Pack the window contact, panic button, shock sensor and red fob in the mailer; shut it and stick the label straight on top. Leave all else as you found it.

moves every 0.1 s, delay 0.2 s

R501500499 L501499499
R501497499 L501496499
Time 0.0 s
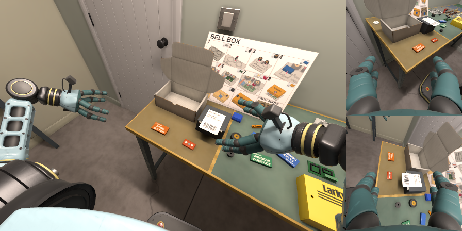C549 R542574306450557565554462575112t519434631i519566631m481566631r481434631e597604234 L429597348581552527537490408112t519566631i519434631m481434631r481566631e396598263 E521549

R501490498e500491500 L500490499e500491500
R500481498e500482500 L500480499e500482500
R500472498e500474502 L500472498e500474501
R500468498e501471505 L501467498e499472501
R501470499e501472503 L501469498e499473501
R501472499e500473501 L501472499e499473501
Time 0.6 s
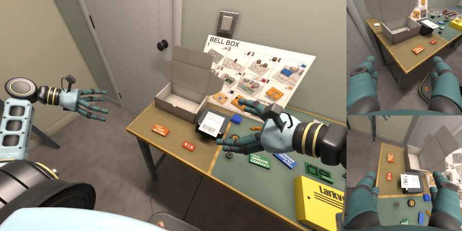C549 R542573306450558565554462575112t519434631i519566631m481566631r481434631e597603235 L429596348581552527537490408112t519566631i519434631m481434631r481566631e396597264 E521549

R501477499e499476496 L501477499e501475499
R501484499e499481493 L500484499e501480498
hold
hold
hold
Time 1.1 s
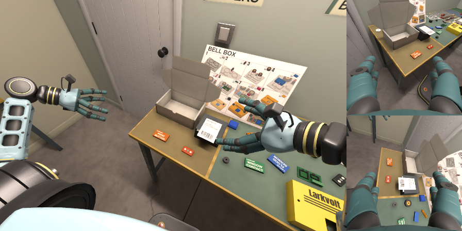C549 R542573306450557565554462575112t519434631i519566631m481566631r481434631e597603235 L429596348581552527537490408112t519566631i519434631m481434631r481566631e396598264 E521549

L501499499
hold
R500499498
E497500
E479498
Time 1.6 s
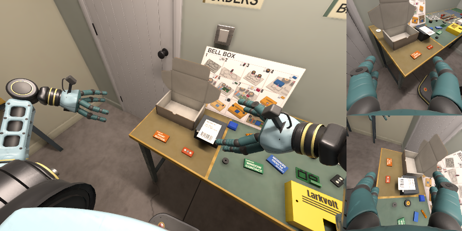C549 R542574307450558565554462575112t519434631i519566631m481566631r481434631e597604234 L429597348581552527537490408112t519566631i519434631m481434631r481566631e396598263 E521549

E449495
E418492
E400490
E403491
E427493
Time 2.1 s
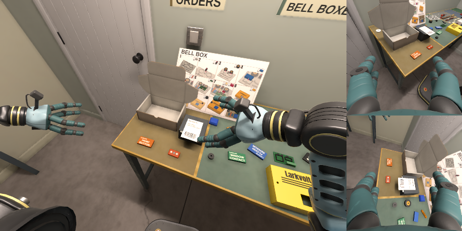C548 R528574312440558555540462583112t519434631i519566631m481566631r481434631e595604251 L411597334575552540552490415112t519566631i519434631m481434631r481566631e392598245 E511548

hold
hold
hold
hold
hold
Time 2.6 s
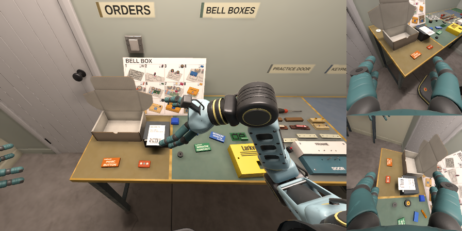C546 R497575316424558530508462592112t519434631i519566631m481566631r481434631e582605283 L379598295556552564579490439112t519566631i519434631m481434631r481566631e394599205 E490546

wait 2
R503504507499504500500t500512500i500488500m500488500r500512500 L509502503498497501500t500488500i500512500m500512500r500488500
R504508516497508500500 L518505507495494503500
R506514528494513500500t500511500i500489500m500489500r500511500 L530510513491491505500t500489500i500511500m500511500r500489500
R508518536492517499500t500502501i500495501m500495501r500505501 L539513518489488506500t500497500i500505501m500505501r500495501
R508520542491520499500t500514501i500477501m500477501r500523501 L545516521487486506500t500485501i500523501m500523501r500477501
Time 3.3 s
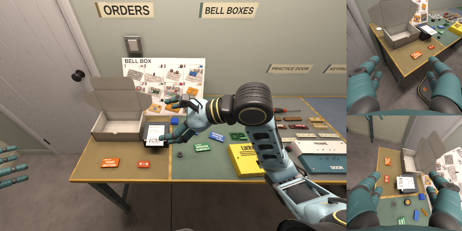C546 R498577320426558533513464593095t519445632i519556632m481556632r481444632e582605283 L383599296552556565582490443096t519555631i519444631m481444631r481556631e395599204 E490546

R508521544491521499500t500504500i500494501m500494501r500506501 L547517521487485506500t500495501i500508501m500508501r500492501
R508522544491522499500t500516499i500477499m500477499r500523499 L546519521487484507500t500484500i500524499m500524499r500476499
R509523541490522499500t500494499i500510498m500510498r500490498 L545521521487484507500t500507499i500491498m500491498r500509498
R511523538490522499500t500493499 L545523520487485507500r500511498
R512523533491522499500 L544525520487485506500t500510499
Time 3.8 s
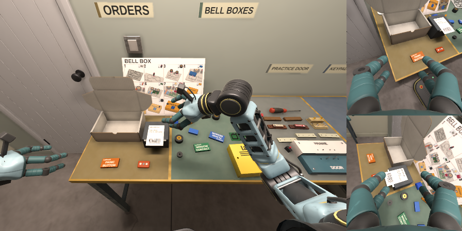C546 R500586339438565544539477589065t519457632i519538633m481538633r481462633e580605284 L400607305532573561593489464063t519542632i519462633m481462633r481538633e394598202 E490546

R514524527491522498500i500507499m500507499r500493499 L543527520487485506500i500492499m500492499
R516525521491522498500 L541529519486484507500
R518526515491521499500 L539529519486484507500
R520527509490521499500 L537528518487485507500
R523528502490521499500 L532523515490488506500
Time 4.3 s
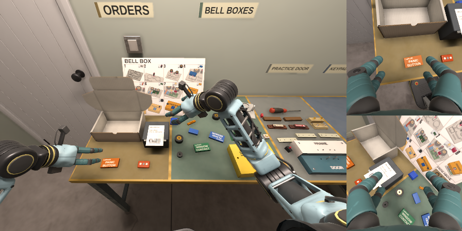C546 R506597352455573551565488575088t519448631i519552631m481552631r481448631e576605285 L419619314512586549599493488087t519552631i519448631m481449631r481551631e387594216 E490546

R525528496491522499500 L525517511492491505500
R528530489491522498500 L515509506
R529530484491521498500 L507504502
R530531480490521498500 L502501500500499500500
R531532478490521499500 L501500499
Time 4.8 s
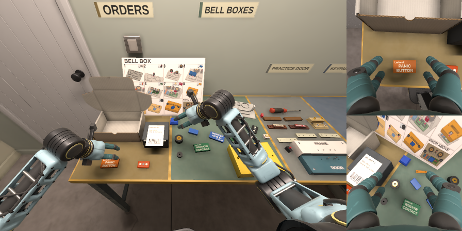C546 R517610351473581552586496551088t519448631i519552631m481552631r481448631e576609280 L429628319498593538600500504087t519552631i519448631m481448631r481552631e393601235 E490546

R532532477490521499500
R531532478490520498500
R526526481492517498500
R520520485494514499500
R512511491496508499500
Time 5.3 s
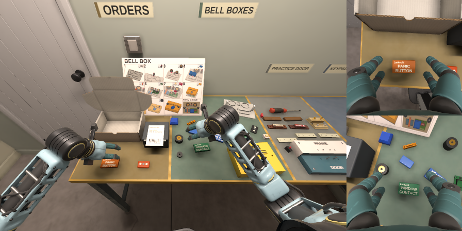C546 R529623343487588546597500526088t519448631i519552631m481552631r481448631e580613269 L429628320498593538600500505087t519552631i519448631m481448631r481552631e394602236 E490546

R505505495
hold
hold
hold
hold
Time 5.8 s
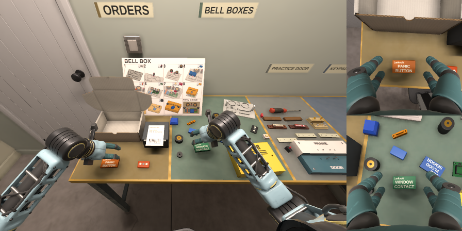C546 R534628340494591542599500514088t519448631i519552631m481552631r481448631e581614265 L429628320498593538600500505087t519552631i519448631m481448631r481552631e394602236 E490546

hold
hold
R501499498 L500499498
hold
hold
L501499499
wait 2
R500511502500501500500 L500511501
R499522504500502500500e502501495 L500522503
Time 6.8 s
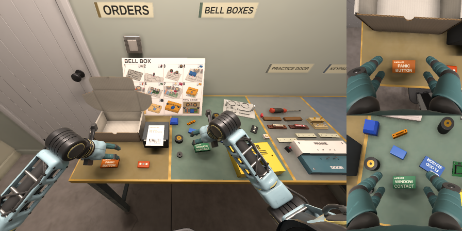C546 R535628339494591542599500514088t519448631i519552631m481552631r481448631e581614265 L429628320498593538600500505087t519552631i519448631m481448631r481552631e394602236 E490546

R499531505 L500531504
R499533505t500505500i500496500m500496500r500504500 L500533504500501500500t500496500i500505500m500505500r500494500
R499529504 L501529503
R500522503501501500500t500505500i500496500m500496500r500504500 L501522502t500496500i500505500m500505500
R500513501t500505500i500496500m500496500r500504500 L500513501500500500500t500496500i500505500m500505500r500494500
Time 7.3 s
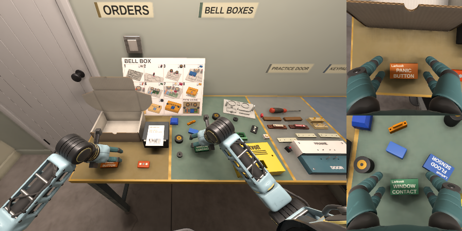C546 R534639341495591541599500512084t519450631i519550631m481550631r481450631e582615263 L429639321498593537600500504084t519550631i519450631m481450631r481550631e395603234 E490546

Rt500505500i500496500m500496500r500504500 Lt500496500i500505500m500505500
Ri500496500m500496500r500504500 L500501499t500495500
Ri500496500m500495500r500505500 Lt500497500i500505500m500506500r500494500
Rt500503500i500496500 Lt500494500i500510500m500511500r500488500
R501500499t500507500i500491500m500489500r500511500 L500499499t500492500i500514500m500516500r500483500
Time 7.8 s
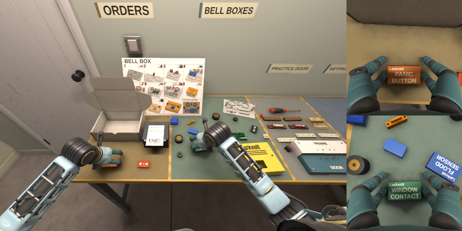C546 R534643342495590542599500512073t519457631i519545631m481547631r481453631e581615261 L429643322499593537600500504072t519545631i519456631m481455631r481545631e397605234 E490546

R501494499t500510500i500486500m500484500r500516500 L500493499t500501500i500498500m500502500r500499500
R501485499t500498500i500501500m500497500r500503500 L500485499t500503500
R501471497 L501471497
R501461494 L501461494
R501458492e500495514 L501457492m500503501r500498501
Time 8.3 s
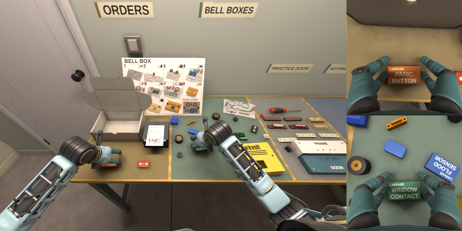C546 R534640342495591542599500512058t519462631i519537631m481543631r481457631e581615261 L429640322499593537600500504065t519542631i519460631m481456631r481544631e396604234 E490546

R501461492e499495515 L500461493m500503500r500497501
R501473494m500497500r500503500e500496512 L500473495
Re499499507 Lm500503500r500496500
hold
Rm500496500 Lm500504500r500496500
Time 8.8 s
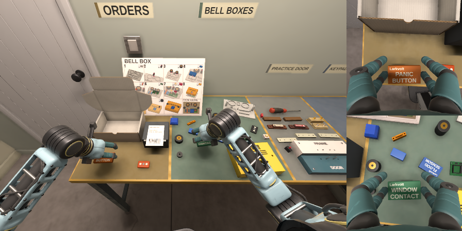C546 R534625340495590542599500512068t519458631i519542631m481544631r481456631e581614266 L429625320499593538600500504068t519542631i519458631m481456631r481544631e394602237 E490546

Rr500504500 Lr500496500
hold
L500497504r500495500
Rm500496500 L499494513
Rr500505501 L497488527m500505500
Rm500495501 L494483540500501500500
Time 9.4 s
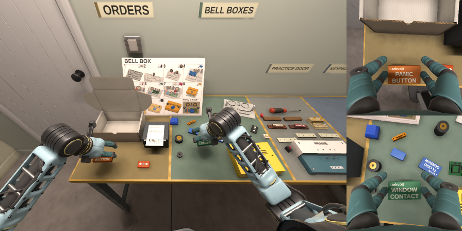C546 R534624339495591542599500512068t519458631i519542631m481544631r481456631e581614267 L429624320499593537600500504068t519542631i519458631m481456631r481544631e394601238 E490546

L492480550r500495500
Rr500505500 L492480555e513484547
Rm500494500 L491483558501501500500r500494500
L491487559m500506500
L491498556501502500500
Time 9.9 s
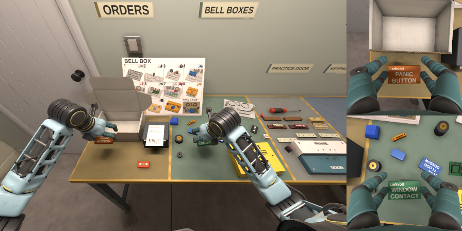C546 R534625339495591542599500512068t519458631i519542631m481544632r481457632e581614267 L426618339499593536600500503068t519542631i519458631m481456631r481544631e399599253 E490546

Rr500506500 L492515550
L494532537
Rm500494499r500506499 L497546521502500501500r500494499
Rr500507499 L498549508r500493499
L499547501m500507500
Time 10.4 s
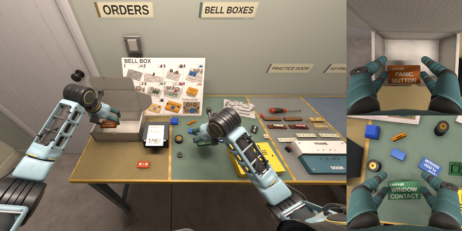C546 R534625339495591542599500512068t519458631i519542631m481543631r481456631e581614266 L423622361500593536600499501068t519542631i519458631m481457631r481543631e407592268 E490546

L499538499t500510500i500490500m500496501r500504501
L500529498m500494501r500506501
Rm500493500 L500518498m500493501r500507501
Lm500494500r500506500
Lm500496499
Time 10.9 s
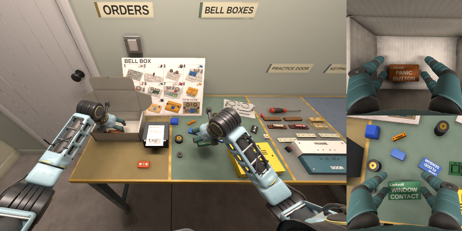C546 R534625339495591542599500512068t519458631i519542631m481543631r481457631e581614267 L423640362500593537600500501084t519551631i519450631m481453632r481547631e410597267 E490546

Rr500507500
L500499499
hold
Rm500492501
hold
L500497499
Rr500507501 L500487499
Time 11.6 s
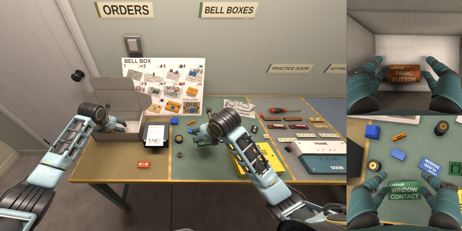C546 R534625339495591542599500512068t519458631i519542631m481543631r481457631e581614267 L423641362499593537600500501088t519552631i519448631m481448631r481551631e410597266 E490546

Rm500492500 L500474499e494491504
Rr500508501 L501457499
L501445498
L502436499
Rr500508500 L503433500t500506500i500494500m500494500r500507500
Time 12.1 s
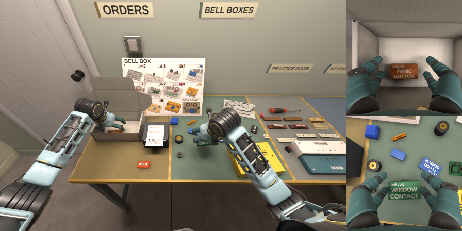C546 R534625339495591542599500512068t519458631i519542631m481543631r481457631e581614267 L423634362499593538600500501088t519552631i519448631m481448631r481551631e409595267 E490546

L506432501t500514500i500486500m500486500r500515500
Rm500492499 L508432502
Rr500509499 L509432503
L510432503e507464524
L510432502500501500500
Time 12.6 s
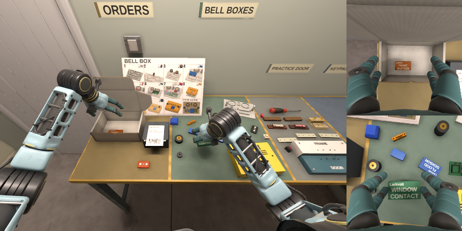C546 R534625339495591542599500512068t519458631i519542631m481543631r481457632e581614267 L424609363499593538600500501105t519561632i519440631m481440631r481560632e408586274 E490546

Rm500491500 L510433502
L511433503
L511436503
L510446502
L508458501
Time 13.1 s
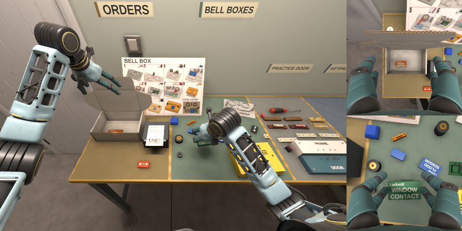C546 R534624339495591542599500512068t519458631i519542631m481543631r481457631e581614267 L428576364500593538600500500112t519566631i519434631m481434631r481566631e412570284 E490546

L505475500
hold
Rm500490500 L500497499
hold
hold
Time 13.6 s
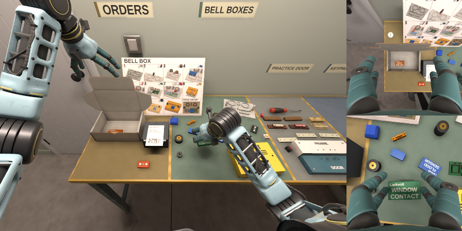C546 R534624339495591542599500512068t519458631i519542631m481543631r481457631e580614267 L431560366500593537600500500112t519566631i519434631m481434631r481566631e417558288 E490546

hold
Rr500509500
hold
hold
Rm500490500
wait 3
Rr500510500
hold
hold
B500501499
B500503498
B499505496
B499506495
B499507494
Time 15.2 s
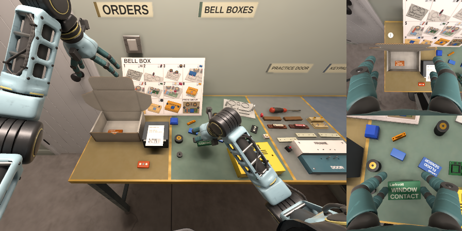C546 R534624339495591542599500512068t519458631i519542631m481543631r481457631e580614266 L431560366500593538600500500112t519566631i519434631m481434631r481566631e416558288 E490546

B499507493
B499508492
Rr500511500 B499509492
B499510492
B499511491
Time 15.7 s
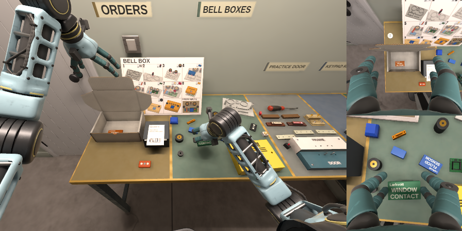C546 R534624339495591542599500512068t519458631i519542631m481543631r481457631e580614266 L431560366500593538600500500112t519566631i519434631m481434631r481566631e417558288 E490546

B499511491
B498510491
Rm500489500 B498510492
B499509492
B499509492
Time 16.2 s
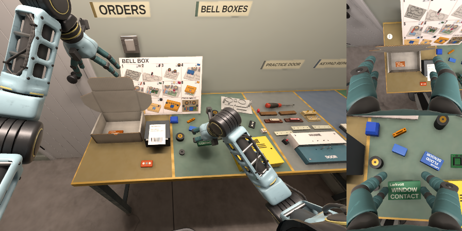C546 R534624339495591542599500512068t519458631i519542631m481543631r481457631e580614266 L431560366500593538600500500112t519566631i519434631m481434631r481566631e417558288 E490546

B499508493
B499507494
B500505496
B500504497
B500503498
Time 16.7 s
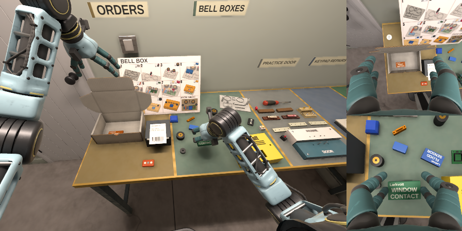C546 R534624339495591542599500512068t519458631i519542631m481543631r481457631e581614267 L431560366500593538600500500112t519566631i519434631m481434631r481566631e417558288 E490546

hold
B499501499
B499501498
B499503497
B500504496
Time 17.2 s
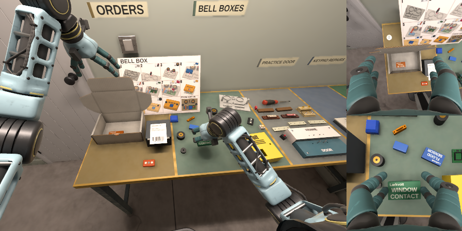C546 R534624339495591542599500512068t519458631i519542631m481543631r481457631e581614266 L431560366500593538600500500112t519566631i519434631m481434631r481566631e417558288 E490546

B500506495
B499507494
B499508493
B499509493
B499510492
